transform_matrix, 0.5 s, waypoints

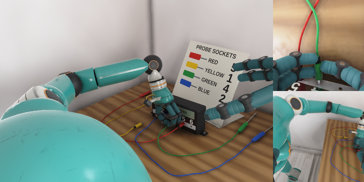R 331 -60 354, -24 87 -42, 94 32 13, 126, tips 0 -75 146, 12 74 147, -12 74 147. L 537 321 24, 6 -34 -94, -5 94 -34, 4, tips 0 11 129, 12 -9 130, -12 -10 130. Camera -27 -306 545, 51 76 -41, 81 -58 -6
right matrix: -0.246 0.938 -0.245 0.331 0.362 0.323 0.875 -0.060 0.899 0.127 -0.419 0.354; gripper: 0.126; thumb: 0.000 -0.075 0.146; index: 0.012 0.074 0.147; middle: -0.012 0.074 0.147
left matrix: -0.997 -0.046 0.059 0.537 -0.063 0.940 -0.336 0.321 -0.041 -0.338 -0.940 0.024; gripper: 0.004; thumb: 0.000 0.011 0.129; index: 0.012 -0.009 0.130; middle: -0.012 -0.010 0.130

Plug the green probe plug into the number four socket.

right matrix: -0.246 0.938 -0.245 0.331 0.361 0.323 0.875 -0.060 0.899 0.127 -0.418 0.354
left matrix: -0.997 -0.048 0.067 0.543 -0.067 0.940 -0.333 0.321 -0.047 -0.337 -0.940 0.024; gripper: 0.000; thumb: 0.000 -0.001 0.121; index: 0.012 0.001 0.124; middle: -0.012 0.000 0.124
